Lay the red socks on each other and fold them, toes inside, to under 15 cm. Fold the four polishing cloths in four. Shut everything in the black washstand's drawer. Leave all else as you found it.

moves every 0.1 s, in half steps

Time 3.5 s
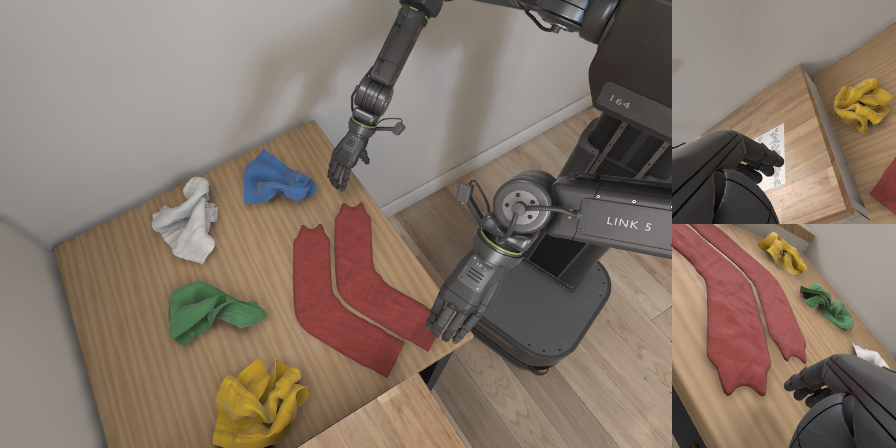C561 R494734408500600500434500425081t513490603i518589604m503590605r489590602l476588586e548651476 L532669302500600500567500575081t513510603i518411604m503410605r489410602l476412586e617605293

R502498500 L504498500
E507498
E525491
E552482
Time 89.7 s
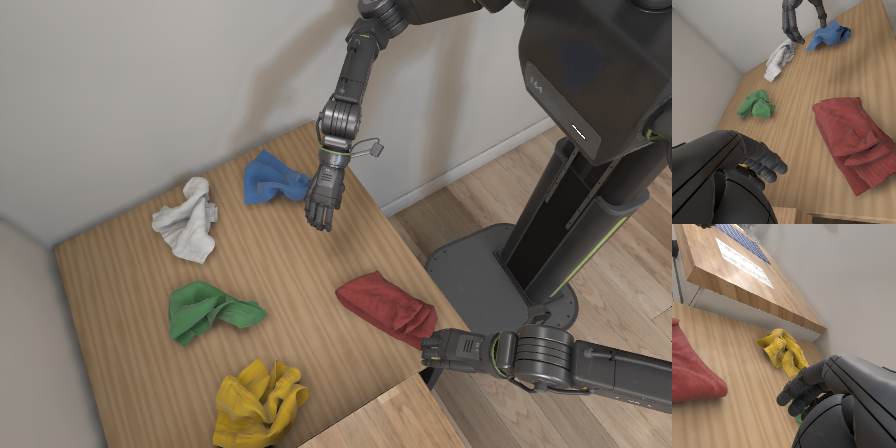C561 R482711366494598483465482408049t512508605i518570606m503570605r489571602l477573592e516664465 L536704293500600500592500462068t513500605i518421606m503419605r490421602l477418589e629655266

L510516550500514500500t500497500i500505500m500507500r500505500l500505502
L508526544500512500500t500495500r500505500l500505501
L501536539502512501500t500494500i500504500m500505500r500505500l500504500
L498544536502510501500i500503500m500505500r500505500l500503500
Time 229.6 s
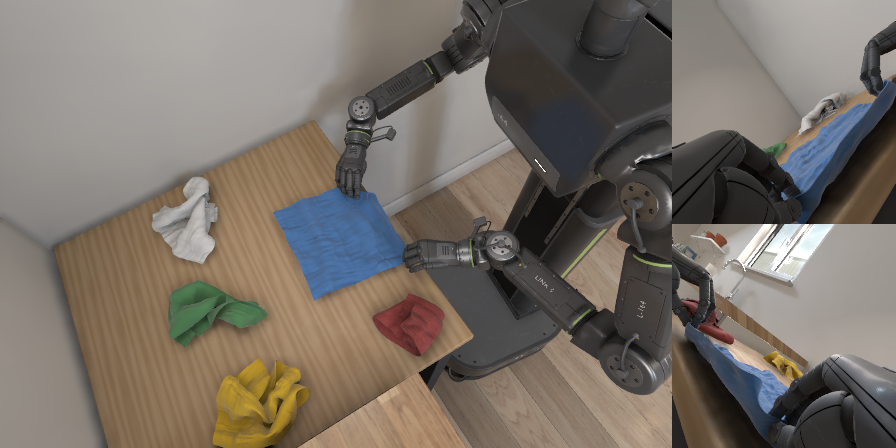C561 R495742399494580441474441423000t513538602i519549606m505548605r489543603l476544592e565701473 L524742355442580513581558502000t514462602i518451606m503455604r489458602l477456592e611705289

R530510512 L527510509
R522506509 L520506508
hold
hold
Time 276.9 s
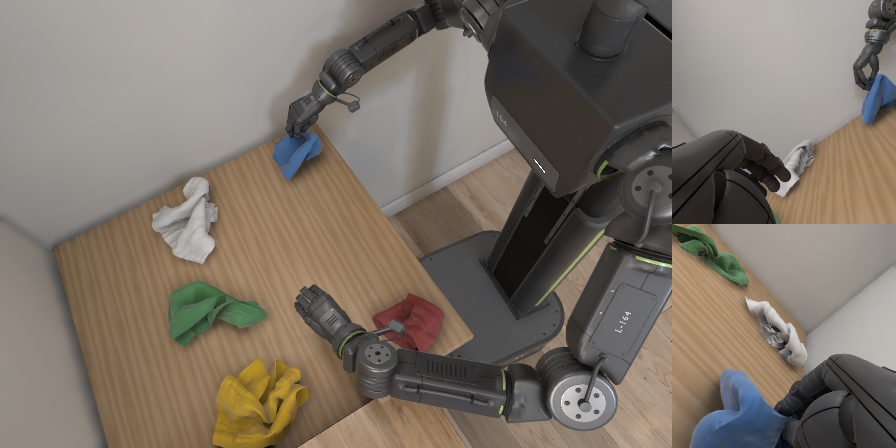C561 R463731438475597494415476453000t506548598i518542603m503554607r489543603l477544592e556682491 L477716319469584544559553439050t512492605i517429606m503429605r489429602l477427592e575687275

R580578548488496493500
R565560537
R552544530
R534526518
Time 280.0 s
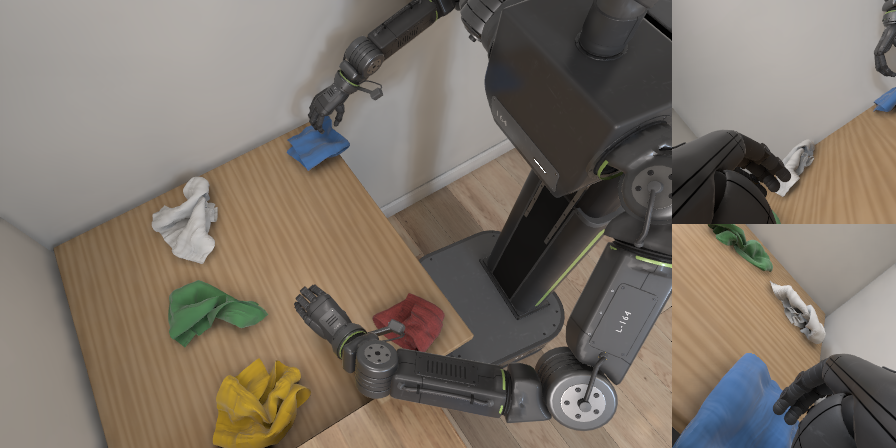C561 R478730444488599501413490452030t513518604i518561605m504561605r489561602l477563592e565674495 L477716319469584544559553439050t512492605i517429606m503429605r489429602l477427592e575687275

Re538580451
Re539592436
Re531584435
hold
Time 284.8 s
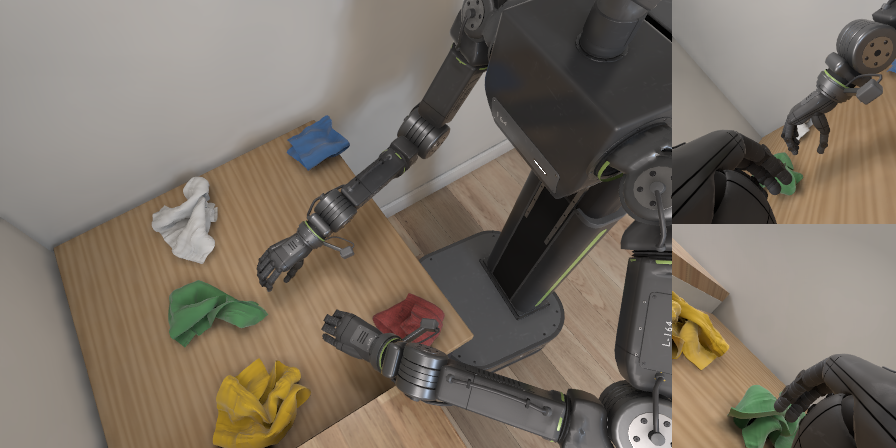C561 R451731338457585469432447449035t513515604i518563605m504563605r489563603l477565592e535712420 L490715307473592527580537453043t512488605i517432606m503433605r489432602l477430592e590675262

Re444478542
Re426468554
Re417458554
Re414448551
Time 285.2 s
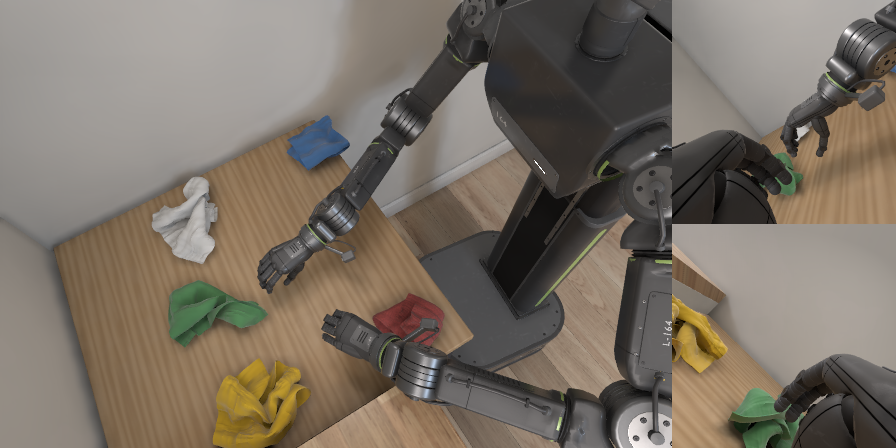C561 R451731337455583469433445451035t513515604i518563605m504563605r489563603l477565592e526708427 L490715307473592527580537453043t512488605i517432606m503433605r489432602l477430592e590675262

Re413440544
Re412434535
R500500504e413428527
Rt500501500i500499500m500499500l500499500e418424516
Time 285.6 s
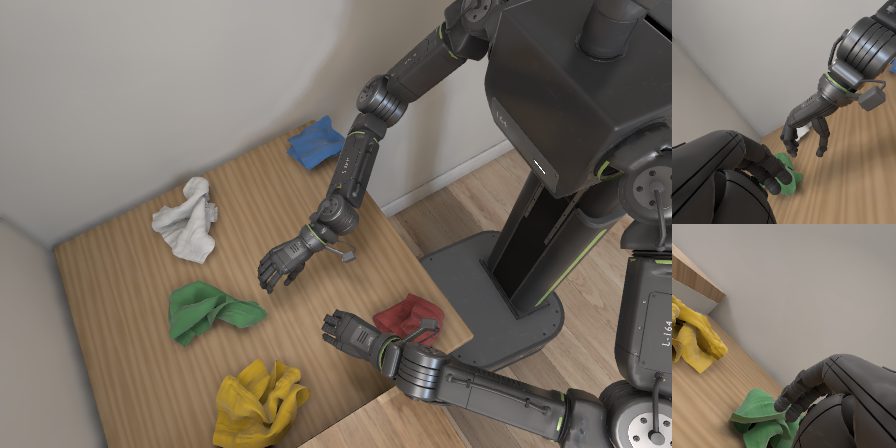C561 R451732336454583469433445451035t513515604i518563605m504563605r489563603l477565592e513699433 L490715307473592527580537453043t512488605i517432606m503433605r489432602l477430592e590675262

R499506497496506505500e447450493
R496516483489516511500
R490526472488520514500
R483534463489522515500
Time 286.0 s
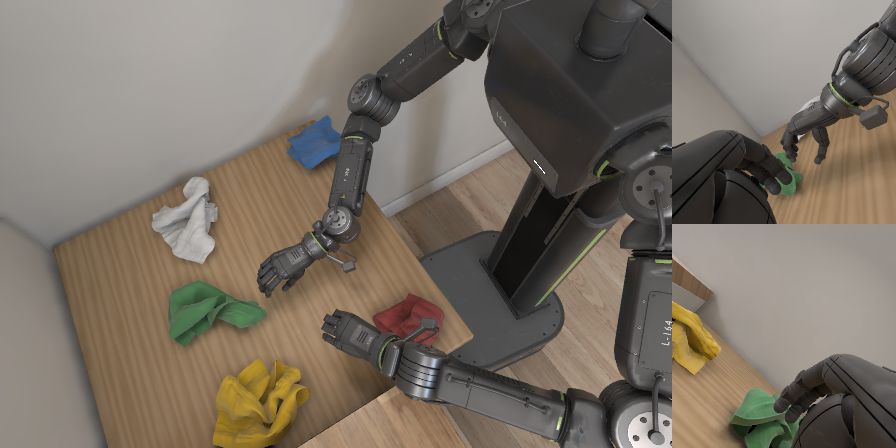C561 R450734334448579468432439459034t513516604i518562605m504563605r489563603l477564592e508694430 L490715307473592527580537453043t512488605i517432606m503433605r489432602l477430592e590675262

R476540460492522514500
R471542460493522512500
R478534469494518508500
R488520482
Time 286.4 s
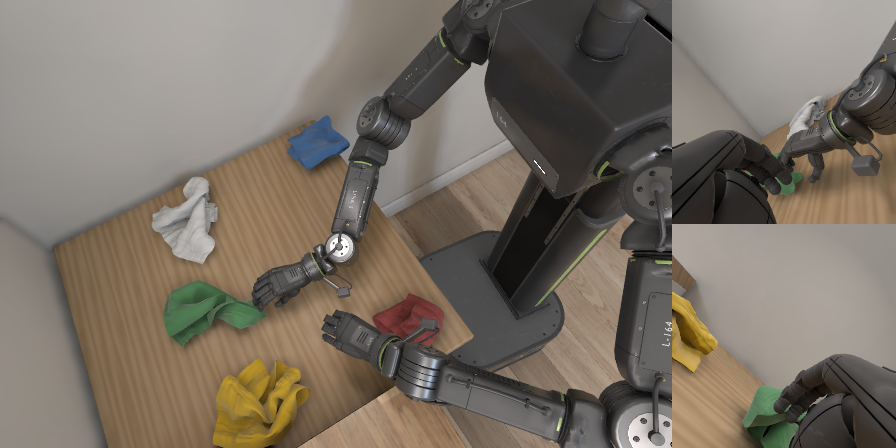C561 R445740328440575471432434468034t513516604i518562605m504562605r489563603l477564592e512698416 L490715307473592527580537453043t512488605i517432606m503433605r489432602l477430592e590675262

hold
hold
hold
hold
hold
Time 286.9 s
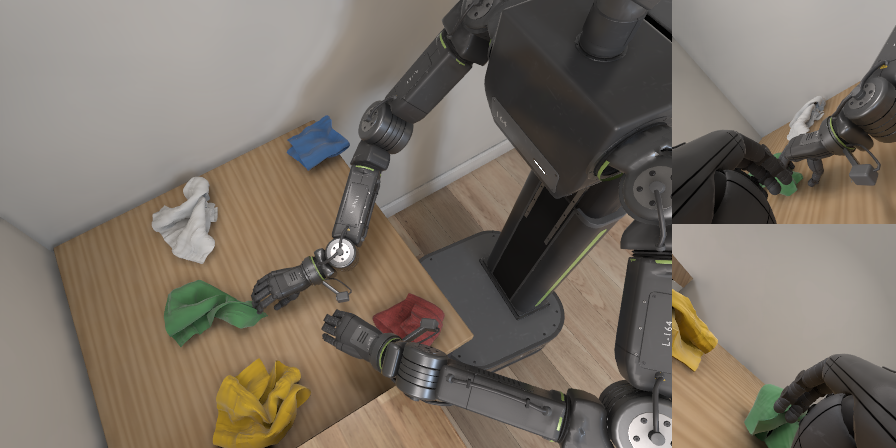C561 R445741327439574472432433470034t513516604i518562605m504562605r489563603l477564592e513698413 L490715307473592527580537453043t512488605i517432606m503433605r489432602l477430592e590675262

R501492503504490500500i500501500l500501500
R499486502510478498500t500499500m500501500r500501500
R499482502513470495500e466476536
R497480503513466495500e461470538
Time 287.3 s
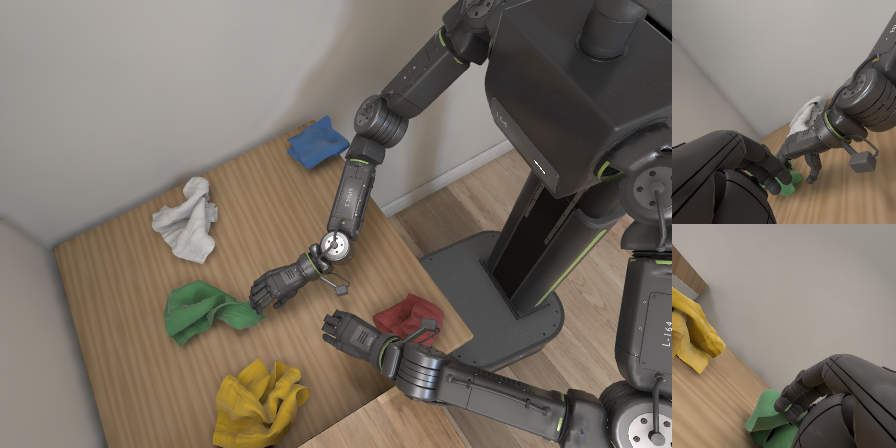C561 R445739327443577470435436459035t513515604i518563605m504563605r489564603l477565592e511697416 L490715307473592527580537453043t512488605i517432606m503433605r489432602l477430592e590675262

R499480502513464495500e459466535
R497480501513464495500
R496486500514462497500
R494494500513462499500r500499500
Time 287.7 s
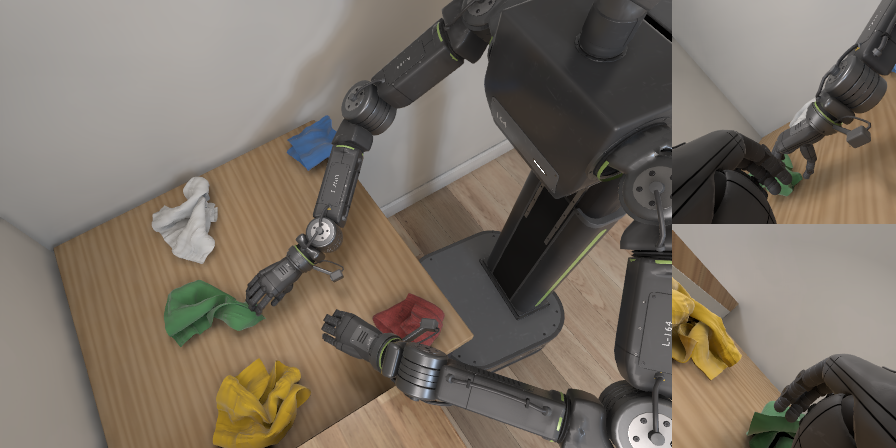C561 R444737327451580465444441442035t513515604i518563605m504563605r489564603l477565592e505691422 L490715307473592527580537453043t512488605i517432606m503433605r489432602l477430592e590675262

R492500499514460502500t500501500
R490502498514460503500i500499500r500498500l500498500
R490502498514460503500m500499500r500499500l500499500
R490504498513460505500r500498500l500498500
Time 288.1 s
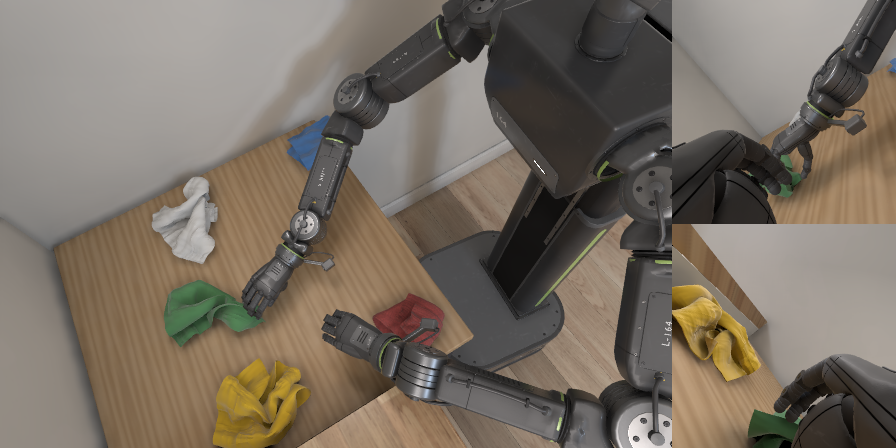C561 R443738326458582462459445427034t513516604i518563605m504563605r489562603l476564592e501687422 L490715307473592527580537453043t512488605i517432606m503433605r489432602l477430592e590675262

R490504498513460505500r501500500l501500500
R491504496513460505500i500499500r500499500l500499500
R491502496516460504500t500501500m500499500r500501500
R489506495514462503500
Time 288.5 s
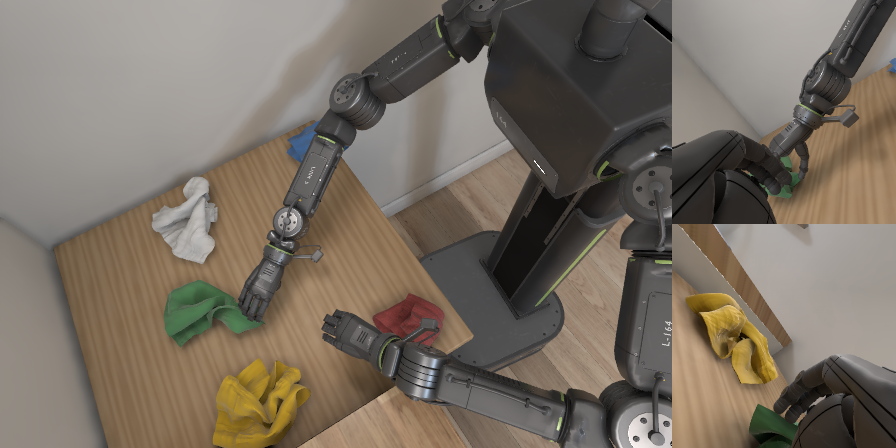C561 R441739325463584459475449417033t513516604i518562605m504562605r489562603l477563592e499684419 L490715307473592527580537453043t512488605i517432606m503433605r489432602l477430592e590675262

R484514496510472502500
R483524495l500501500
R487522499
hold
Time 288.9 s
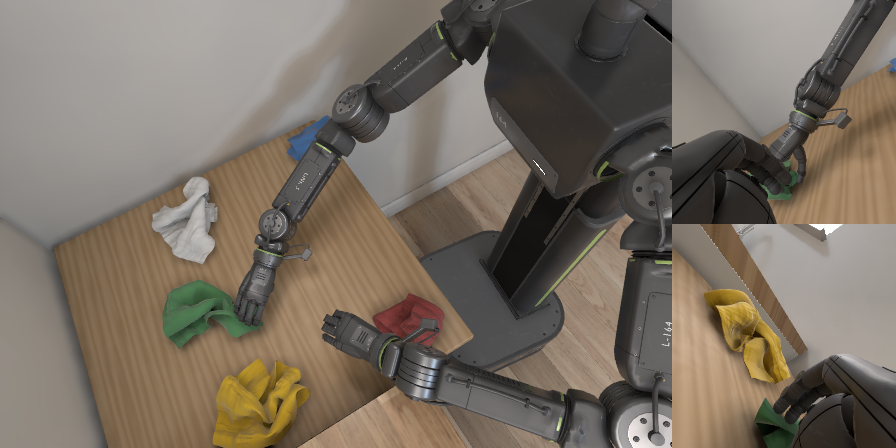C561 R438742324468585459486453413032t513517604i518562605m504562605r489563603l476564592e500684411 L490715307473592527580537453043t512488605i517432606m503433605r489432602l477430592e590675262

R499506502
hold
hold
hold
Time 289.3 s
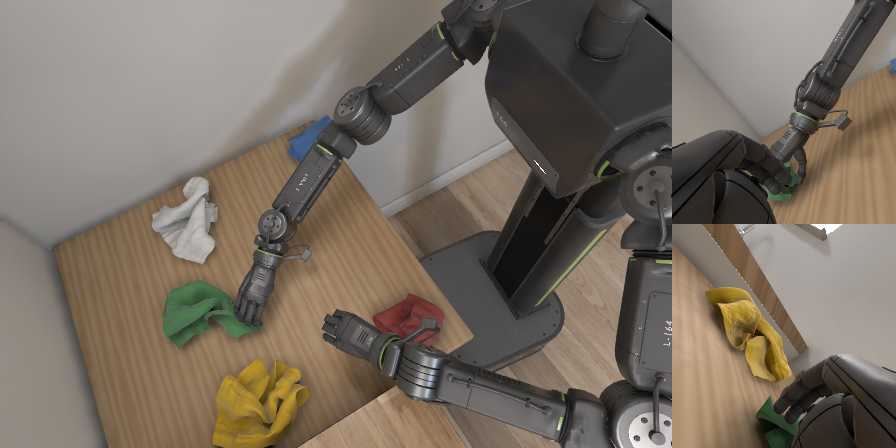C561 R438743324468585459486453413031t513518604i518562605m504562605r489563603l476564592e501684409 L490715307473592527580537453043t512488605i517432606m503433605r489432602l477430592e590675262

R503486503t500496501i500502500m500502500r500502500l500502500
R505476504t500495501i500503500m500503500
R506464507499500502500t500494500i500504500m500504500r500503500l500503500
R508464508t500497500
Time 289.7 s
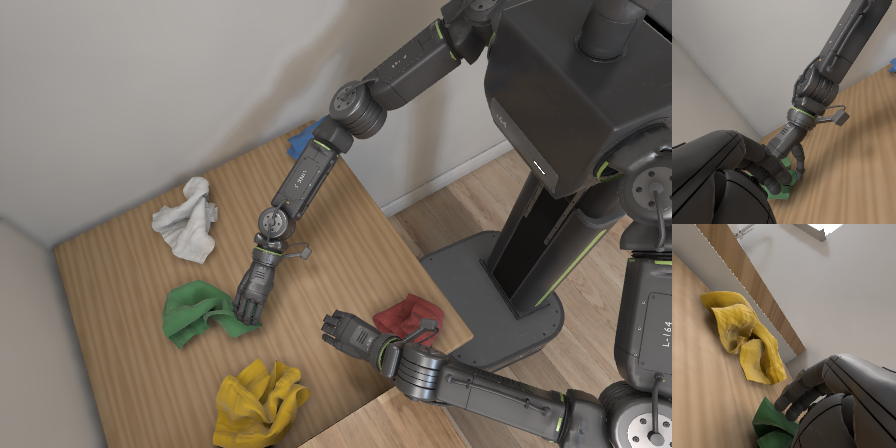C561 R438740324468585459486453413038t513514605i518564605m504564605r489564603l476566592e499683413 L490715307473592527580537453043t512488605i517432606m503433605r489432602l477430592e590675262

R508472508
hold
R504492502
hold
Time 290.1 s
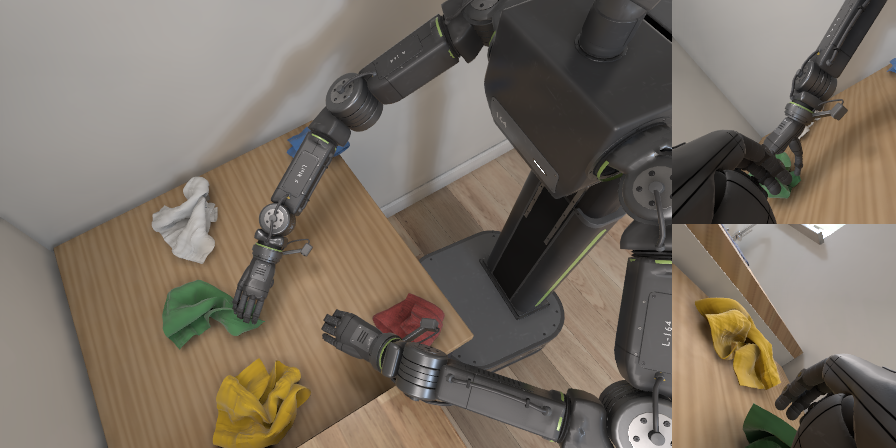C561 R439737324467585459487453413041t513512605i518566605m503566605r489566602l476567592e497681416 L490715307473592527580537453043t512488605i517432606m503433605r489432602l477430592e590675262

hold
hold
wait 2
R500496485504504500500t500502500i500499500m500499500r500499500l501500500
R497494471507508499500m500499500l501499500
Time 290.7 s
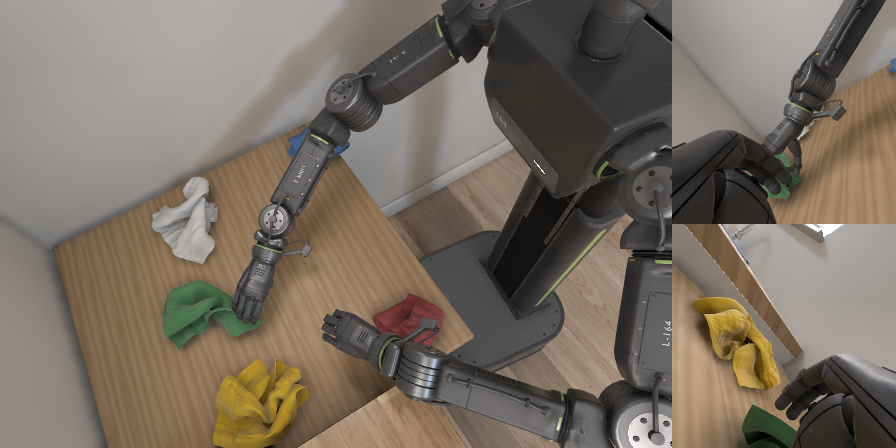C561 R439737323467586460486454413040t513513605i518565605m503565605r489565602l477567592e497680415 L490715307473592527580537453043t512488605i517432606m503433605r489432602l477430592e590675262

R497500471t500507499i500497500
R499512482t500501500i500499500r500499500
R502520494i500499500m500499500l500499500
R504524502t500498500
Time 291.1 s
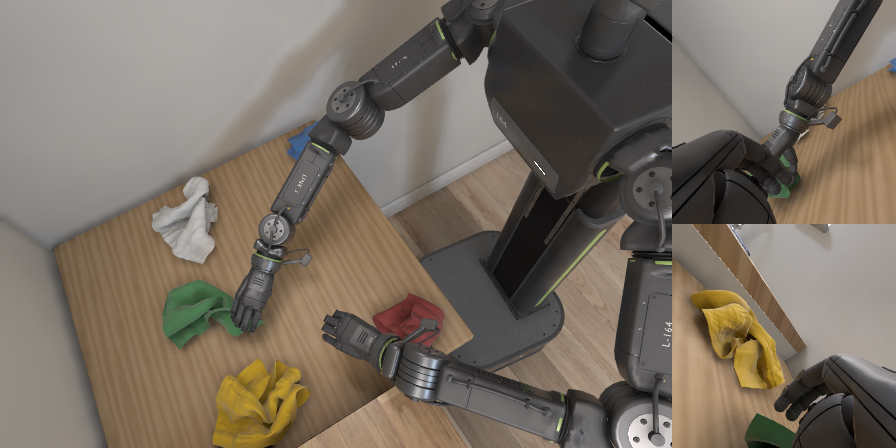C561 R438739320467587463483456412036t513515605i518564605m504565605r489564603l477566592e498679409 L490715307473592527580537453043t512488605i517432606m503433605r489432602l477430592e590675262

R504516502m500499500
hold
hold
Rt500502500i500498500m500497500r500498500l500498500
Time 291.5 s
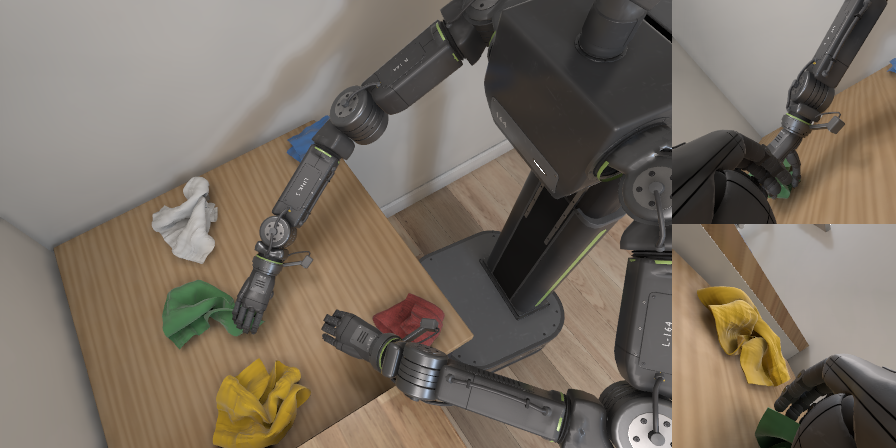C561 R438741320467587463483456412036t513515604i518564605m504564605r489564603l477566592e500681407 L490715307473592527580537453043t512488605i517432606m503433605r489432602l477430592e590675262

Rt500506500i500497500m500499500
Rt500502500i500498500m500498500
Rt500507499i500496499m500498499
Rt500501500i500498500m500497500r500497500l500497500
Rt500503500i500498500m500499500
Rt501508498i500495499m500498500r500495500l500496500
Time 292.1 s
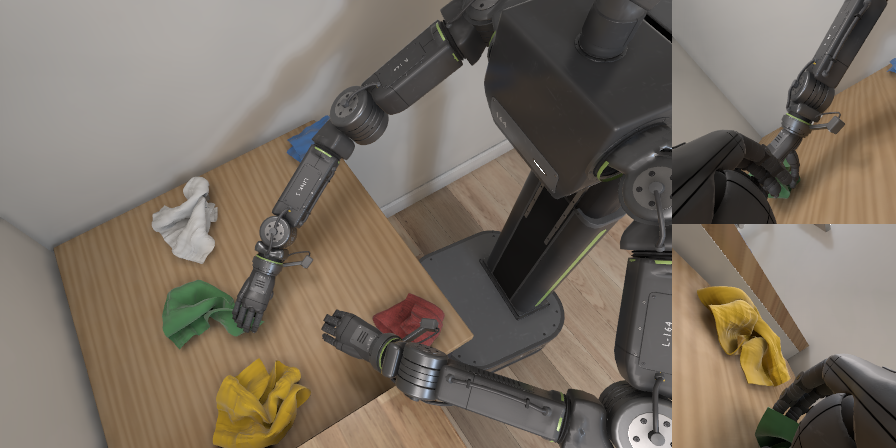C561 R438741320467587463483456412026t513521604i518559605m504560605r489560603l477562592e500681407 L490715307473592527580537453043t512488605i517432606m503433605r489432602l477430592e590675262

Rt500501500i500498500m500497500l500497500
Rt501508498i500495499m500497499
Rt499497501i500501501m500499500
Rt500503500i500499500m500499500r500498500l500497500
Rt501511497i500494499m500497500
Rt500499500i500499500m500497500l500498500
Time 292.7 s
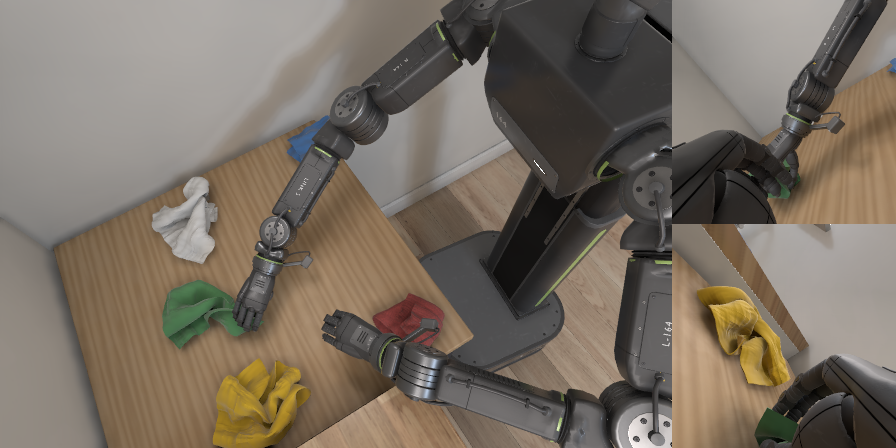C561 R438741320467587463483456412015t513528603i518555605m504557605r489556603l477557592e500681407 L490715307473592527580537453043t513488605i517432606m503433605r489432602l477430592e590675262

Rt500506498i500495499r500495500l500496500
Rt501510497i500493498m500497499l500495500
Rt502522491i499487496m500494498
Rt503524488i499486495m500492497r500497500
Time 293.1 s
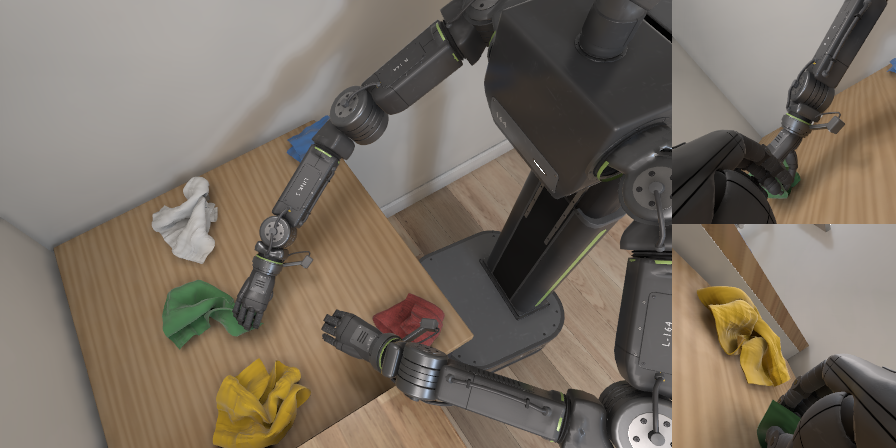C561 R438741320467587463483456412001t514537601i517548603m504552604r489551603l477553592e500681407 L490715307473592527580537453043t512488605i517432606m503433605r489432602l477430592e590675262

Rt503522487i499486494m500493497r500497500l500498500
Rt503521488i500485494m500494498r500497500l500497500
Rt504521487i500484493m500494498
Rt504522487i500483493m500493498r500498500l500497500
Ri499482492m501492497r500498500
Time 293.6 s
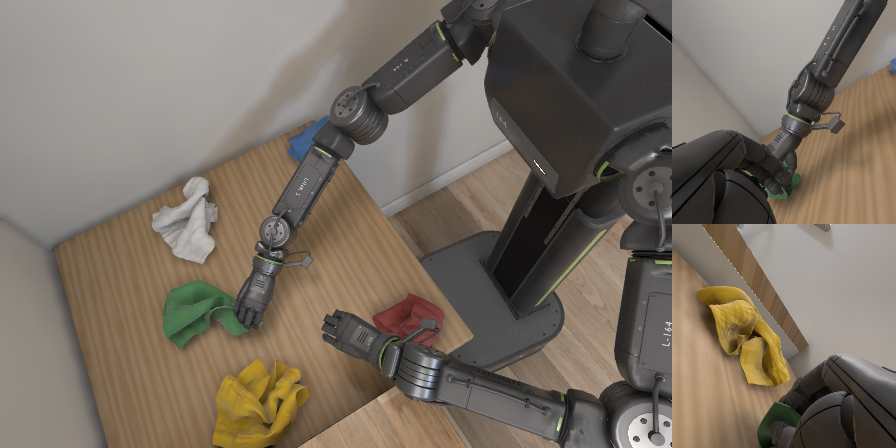C561 R438741320467587463483456412000t513540600i516549604m503551604r489548603l477549592e500681407 L490715307473592527580537453043t512488605i517432606m503433605r489432602l477430592e590675262

hold
Rt505522486m501491497r500498499l500499500
Ri503480492l500499500
Rt504522486
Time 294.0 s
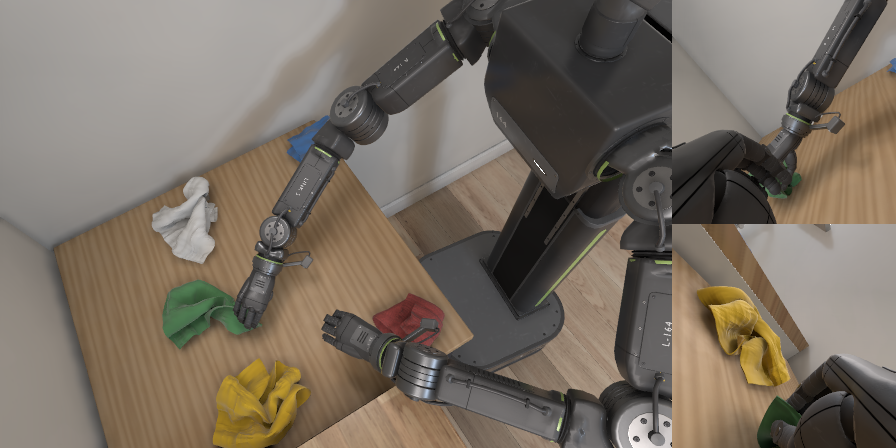C561 R438741320467587463483456412000t513541600i514550605m504549604r489546602l476547592e500681407 L490715307473592527580537453043t512488605i517432606m503433605r489432602l477430592e590675262

Rm500491496r500499500l500499500
Ri499479490r500498500l500498500
hold
Ri497481491m500490496
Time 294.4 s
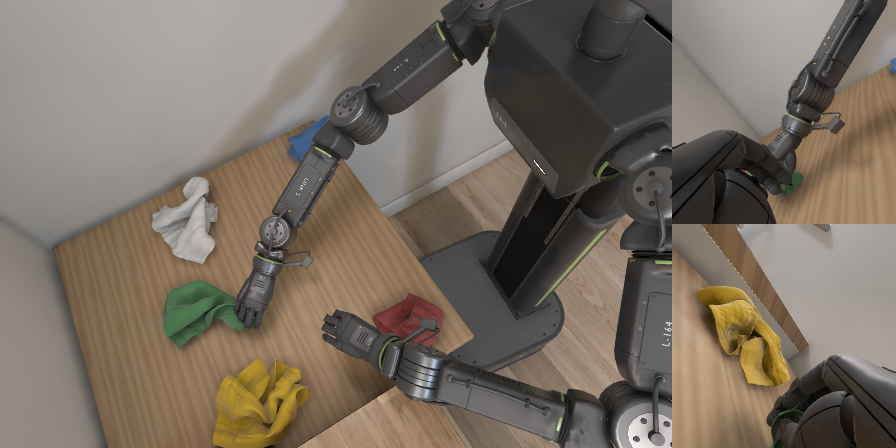C561 R438741320467587463483456412000t511545598i518547605m503549604r489544602l476545592e500681407 L490715307473592527580537453043t512488605i517432606m503433605r489432602l477430592e590675262

hold
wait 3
R503496503
hold
hold
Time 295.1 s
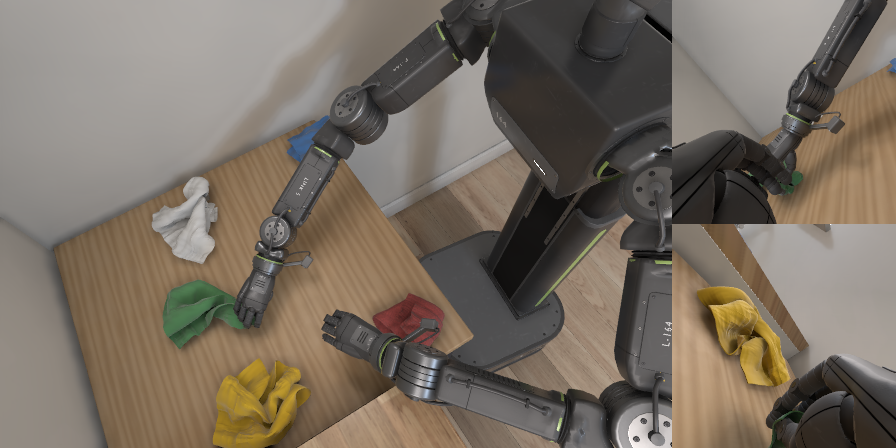C561 R438741320467587463483456412000t511545598i519546604m502549605r489544602l476545592e500681408 L490715307473592527580537453043t512488605i517432606m503433605r489432602l477430592e590675262

hold
R500470504503508493500 L505496504502504505500
R501446507503514486500 L508492506505506509500
R502430512506520481500 L510490506508508512500
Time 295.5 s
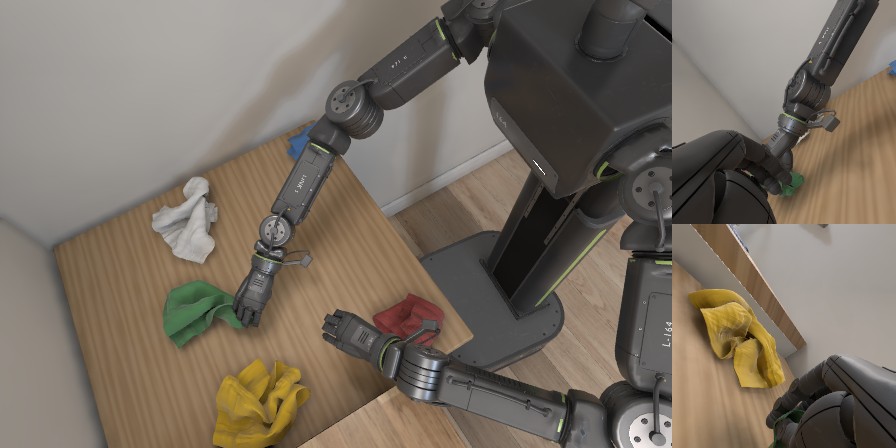C561 R438737320468588465480457412000t511545598i519546604m502549605r489544602l476545592e496676410 L490715307471592528578539452043t512488605i517432606m503433605r489432602l477430592e591675262

R501428518505522478500 L512490507509510515500
R497428523507524477500 L513488505509510515500
R495426528505524476500 L514488508509510515500
R495412539498526478500t506519489 L520480515512512518500
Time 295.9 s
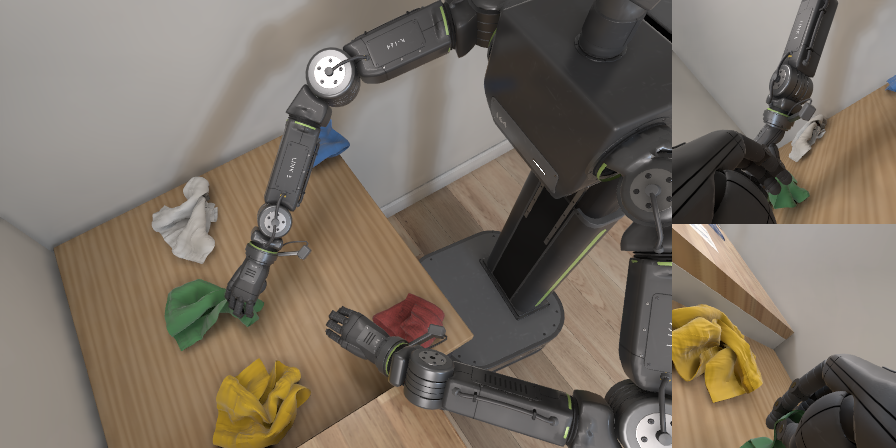C561 R438726322475592470465462414000t511545598i519545604m502549605r489544602l476545592e488655411 L492713308466588534572547450043t513488605i517432606m503433605r489432602l477430592e594677262

R500396548487528479500e481378540 L527472524515514521500
R505382556477528482500 L532466533519516523500
R510382554475528483500t506519488i498482492m502489495r500499500l500499500 L534464533519514523500
R509412541481520488500r500498500 L526474526515510517500
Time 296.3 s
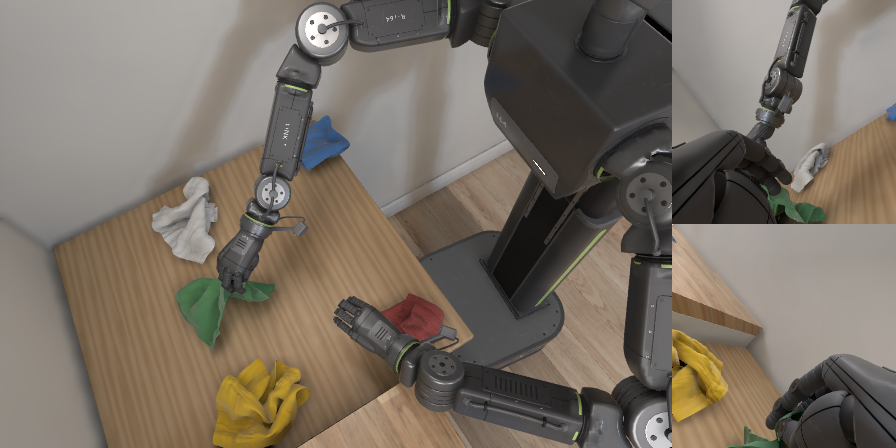C561 R438709329479591465448459425000t511546599i518545604m502549605r489544602l476545592e486637419 L496708312460580545562560449043t513488605i517432606m503433605r489432602l477430592e599682264

Rt506519487
R503478508495504496500t507520487i498481491l501499500
L502498501501502503500
R502496501m501488494
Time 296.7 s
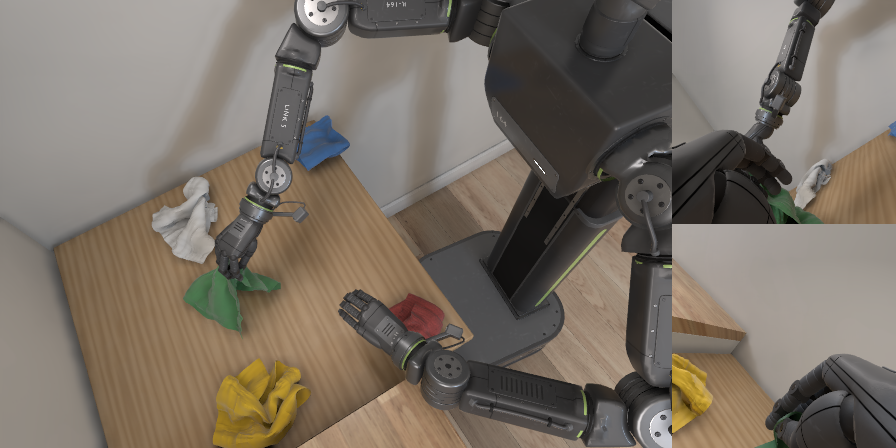C561 R439702331480590462443458430000t511546599i519545605m503549606r489542602l477544592e486633423 L497706314457576548558564450043t513488605i517432606m503433605r489432602l477430592e600684265

Rt506521486r500499500l500499500
R503498503
Rl500499500
Re500512506 L501498503
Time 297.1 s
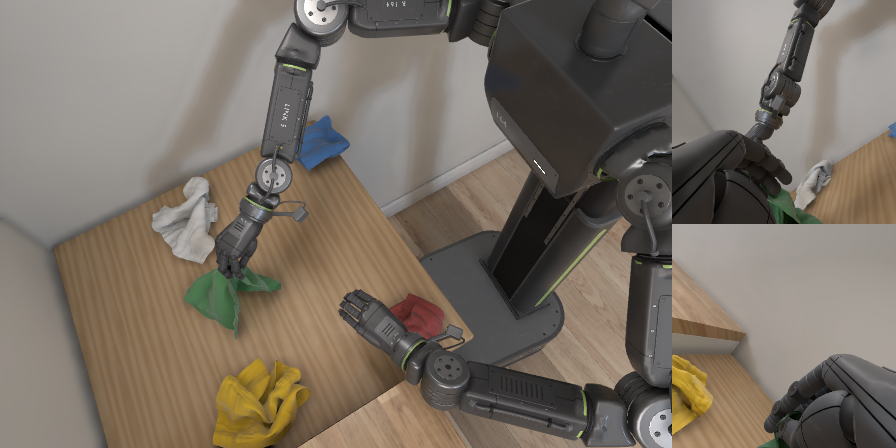C561 R439702332480590462443458430000t510547599i519542604m502549606r489541602l477543592e486633423 L497706314457576549558564450043t513488605i517432606m503433605r489432602l477430592e601684266

Re497530514
Re496542520
Re497550527
Re499556528 Le497496497
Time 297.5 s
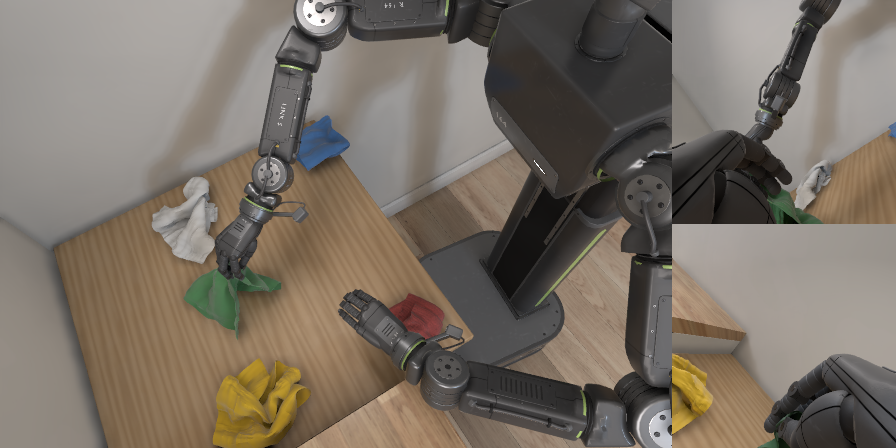C561 R439702331480590462443458430000t510547599i519542604m502549606r489541602l477543592e485638426 L497706314457576549558564450043t513488605i517432606m503433605r489432602l477430592e600684265

Re501560524
Re505564526
Re507570525
Re511578522
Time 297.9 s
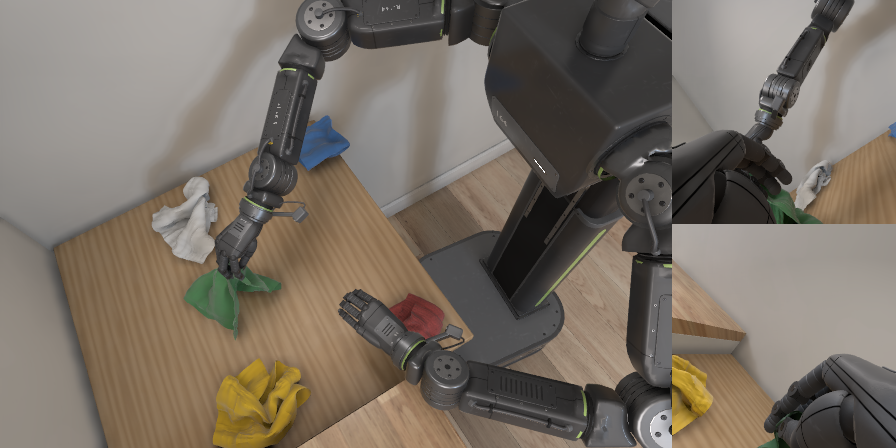C561 R439702331481590462443458430000t510547599i519542604m502549606r489541602l477543592e486647431 L497706314457576549558564450043t513488605i517432606m503433605r489432602l477430592e600683265

Re515586517
Re514572512
hold
hold
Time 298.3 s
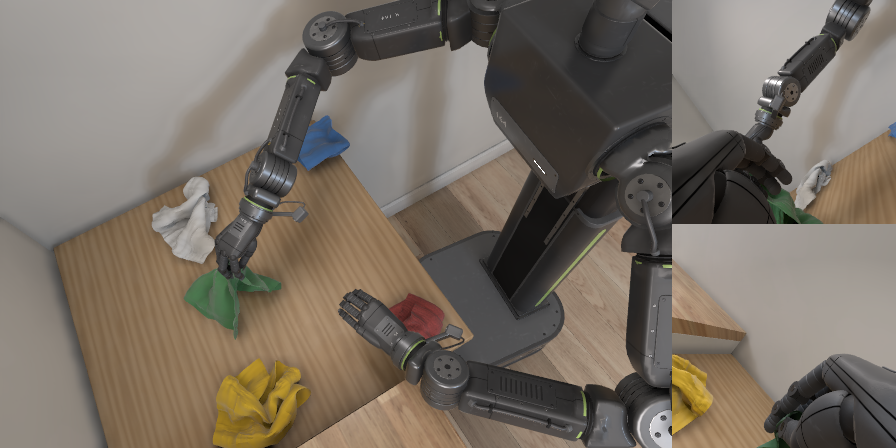C561 R439702332481590462443458430000t510547599i519542604m502549606r489541602l477543592e488658434 L497706314457576549558564450043t513488605i517432606m503433605r489432602l477430592e600683265

hold
hold
hold
hold
R502498501e505516498
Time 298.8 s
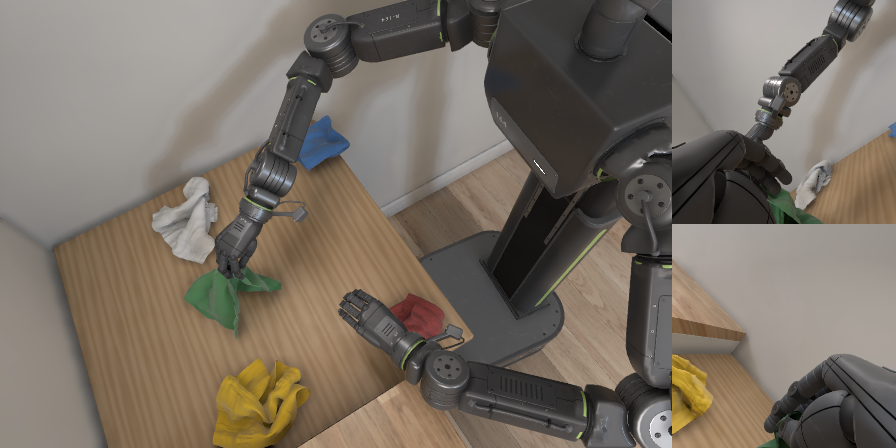C561 R439702332481590462443458430000t510547599i519542604m502549606r489541602l477543592e488659434 L497706314457576549558564450043t513488605i517432606m503433605r489432602l477430592e600683265

Re512538498
Re519562495
Re527578492
Re531582487
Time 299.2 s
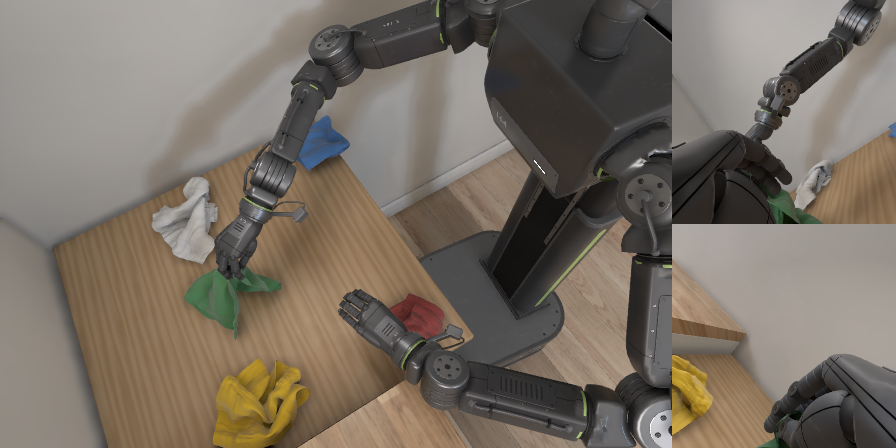C561 R439702331481590462443458429000t510547599i519542604m502549606r489541602l477543592e490667434 L497706314457576549558564450043t513488605i517432606m503433605r489432602l477430592e600683265

Re536584480
Re542584472
Re548584463
Re551582454
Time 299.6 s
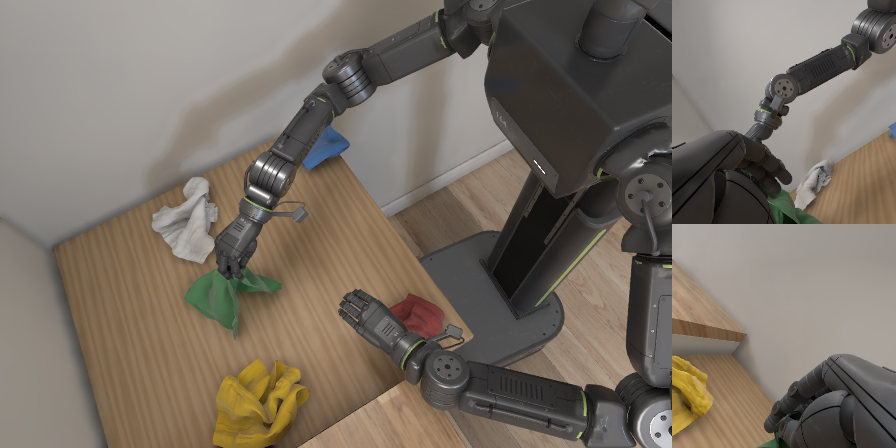C561 R439702331481590462443458429000t510547599i519542604m502549606r489541602l477543592e496680430 L497706314457576549558564450043t513488605i517432606m503433605r489432602l477430592e600683265

Re547570454
hold
hold
hold
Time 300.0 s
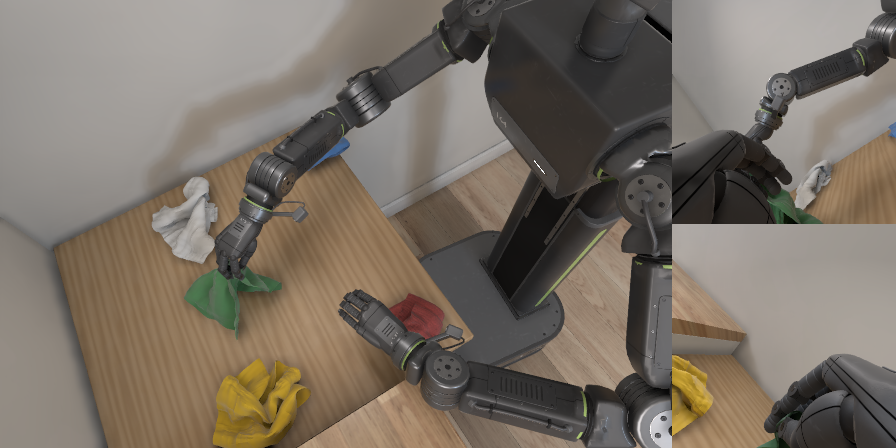C561 R439702331481590462443458429000t510547599i519542604m502549606r489541602l477543592e502688425 L497706314457576549558564450043t513488605i517432606m503433605r489432602l477430592e600683265

hold
hold
hold
R502492505 Li500501500l500501500
R508466518494506500500 L504498506501500503500
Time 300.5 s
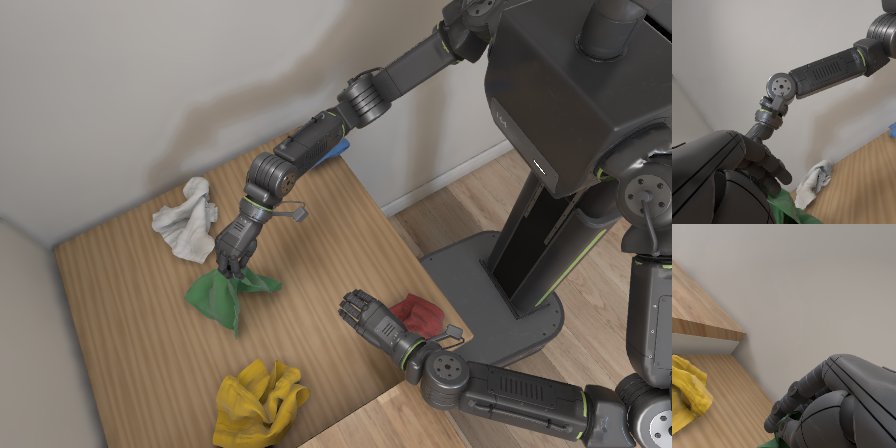C561 R439702332481590462443458430000t510547599i519542604m502549606r489541602l477543592e502689425 L497706314457576549558564450043t513488605i517433606m503433605r489432602l477430592e600683265

R513434536488512497500 L504496510505502504500t500499500m500501500r500501500l500501500
R519412549484518498500 L505494513506504507500
R520400556482520497500 L507494516508504508500r500502500l500501500
R522398557480520496500 L507494516508504508500t500495500i500503500m500502500
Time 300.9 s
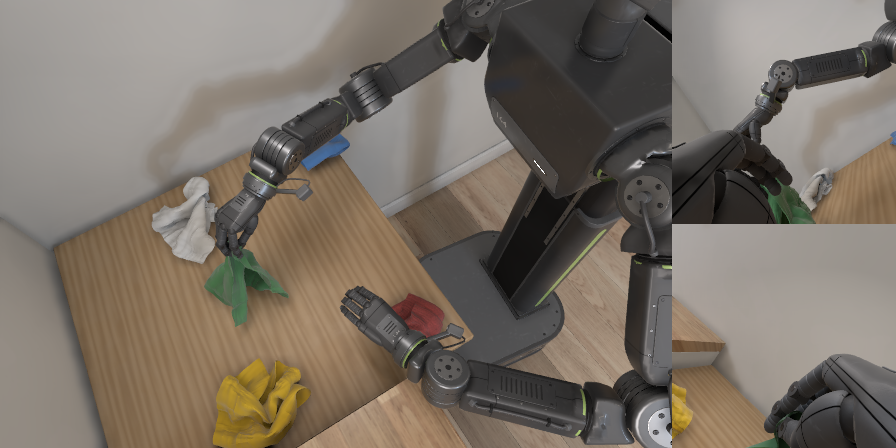C561 R441689338478587456436453439000t510546599i519542604m502549606r489541602l477543592e503690430 L498706316456573552555568451042t513488605i517433606m503433605r489433602l477432592e601685266

R522396557480520496500 L505494515508504508500t500499500i500501500m500501500
R528406559482520497500 L505494513506504507500
R532416563484520498500 L504494510504504506500
R536426565484520498500 L504494510504504506500
